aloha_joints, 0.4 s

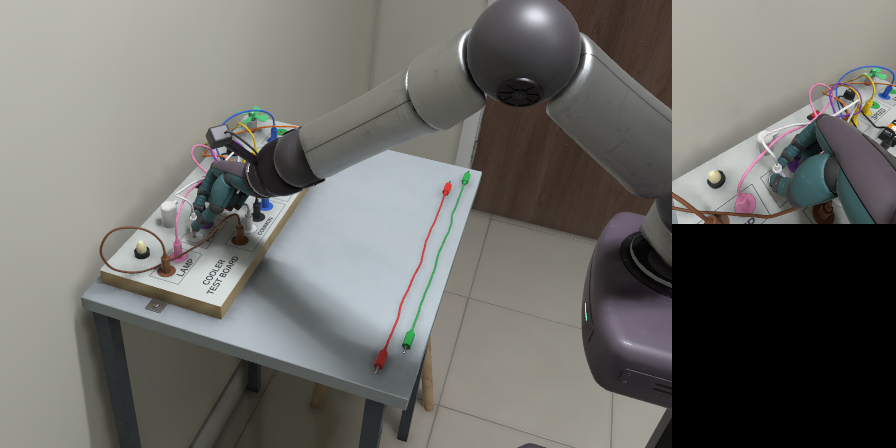R joints -33 56 -37 92 -38 -3 128, 715 45 881, 46 34 -82, 57 -82 -2, 1, tips 15 35 124, 16 57 126, 7 45 64, -10 42 57, -22 41 52. Torso joints 670. Base. Camera 288 787 1534, 22 -76 -61, -94 -32 7
[-0.575, 0.976, -0.650, 1.598, -0.664, -0.060, 2.229, 0.01, 0.015, 0.035, 0.124, 0.016, 0.057, 0.126, 0.007, 0.045, 0.064, -0.010, 0.042, 0.057, -0.022, 0.041, 0.052, 0.670, 0.000, 0.000, 0.000]

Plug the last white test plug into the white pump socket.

[-0.588, 1.007, -0.669, 1.596, -0.642, -0.080, 2.236, 0.00, 0.016, 0.050, 0.119, 0.018, 0.042, 0.120, 0.007, 0.045, 0.063, -0.010, 0.043, 0.056, -0.021, 0.042, 0.051, 0.669, 0.000, 0.000, 0.000]
